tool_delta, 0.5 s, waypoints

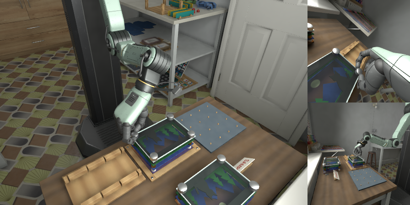R -62 514 478, 0 100 0, -71 0 -70, 3, tips 10 40 129, 35 71 131, 8 54 83, -13 51 74. Base. Camera 1304, 0 61 79, 100 -1 0

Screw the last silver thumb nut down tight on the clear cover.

R500500500500500500497t504501499i498499498m500500499r500500500 B500500500
